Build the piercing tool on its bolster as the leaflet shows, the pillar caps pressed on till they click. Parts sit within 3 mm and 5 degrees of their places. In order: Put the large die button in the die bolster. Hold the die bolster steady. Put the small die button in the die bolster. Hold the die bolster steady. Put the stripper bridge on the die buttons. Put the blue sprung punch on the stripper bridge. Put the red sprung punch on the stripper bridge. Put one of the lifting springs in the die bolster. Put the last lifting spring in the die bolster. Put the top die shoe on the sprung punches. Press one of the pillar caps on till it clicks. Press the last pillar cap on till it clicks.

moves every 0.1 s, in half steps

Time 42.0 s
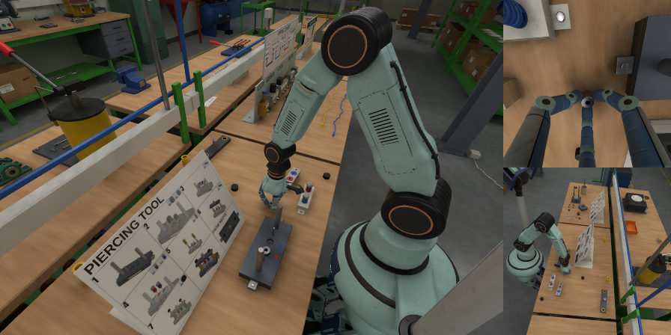C542 R520674395500600500416500447018t500484647i516509647m485509647e545530373

Rt500502499i498499499m502499499
Rt500506497i492495496m507496496
Rt500511494i486492492m514492492
Rt500514492i482489489m517490489
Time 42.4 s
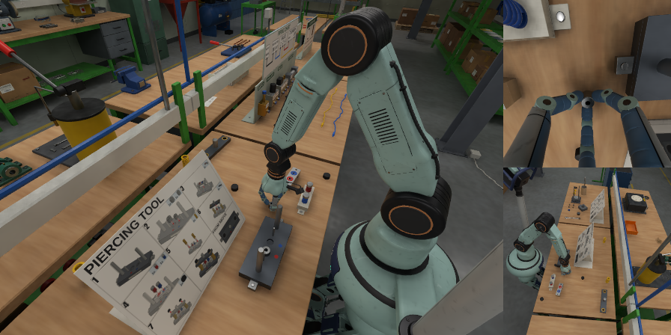C542 R520674395500600500416500447016t500485647i514509647m486508647e545531373

Rt500513493i483490490
Rm517491490
Rm516491491
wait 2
R500480500
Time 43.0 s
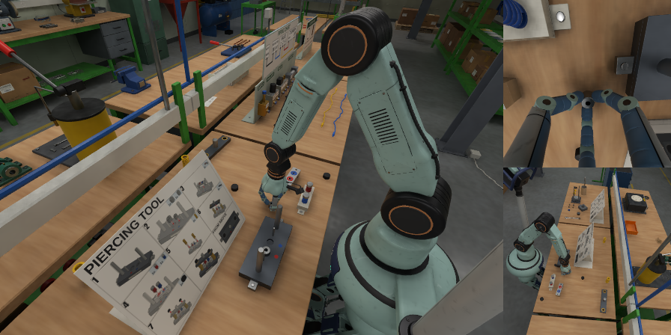C542 R520674395500600500416500447015t500486646i514509647m486508646e545531373

R500456500
R501432499
R501414499
R500402500
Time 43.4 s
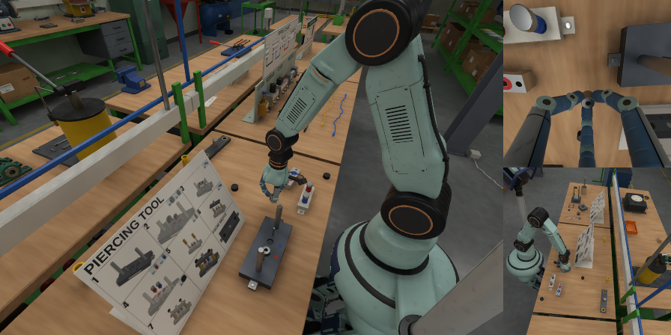C542 R520660394499600500415500447015t500486646i514509647m486508646e554522365

R494404495
R475426474
R451452452
R438476437
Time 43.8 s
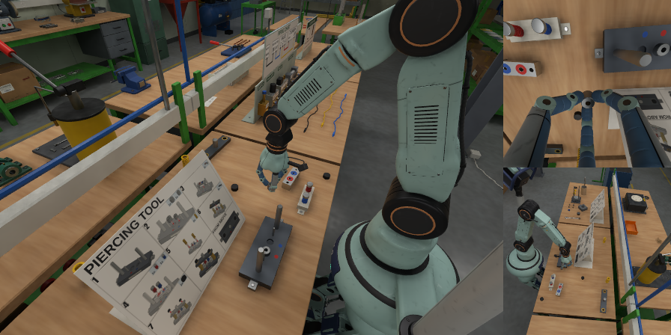C542 R515644389500600500416500446015t500486646i514509647m486508646e563516356

R439492427
R461500415
R489500406t500512494i484489490m517492491
R522500409
